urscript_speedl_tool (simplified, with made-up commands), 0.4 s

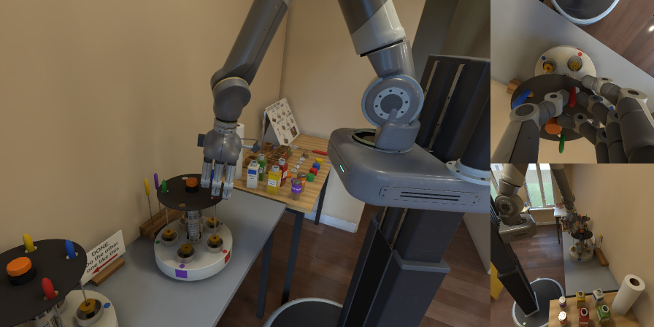R -62 394 653, -12 99 3, 2 3 -100, 8, tips 0 -16 178, 30 24 178, 0 15 178, -30 -12 158. Base. Camera 677, 2 44 90, 100 -5 0

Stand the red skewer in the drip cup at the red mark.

speedl(in_tool([0.002, 0.000, 0.012, -0.02, -0.02, 0.01]), a=5)
rq_move(255)
set_thumb([0.000, 0.000, 0.000])
set_index([0.000, 0.000, 0.000])
set_middle([0.000, 0.000, 0.000])
set_ring([0.000, 0.000, 0.000])
set_base([0.000, 0.000, 0.000])
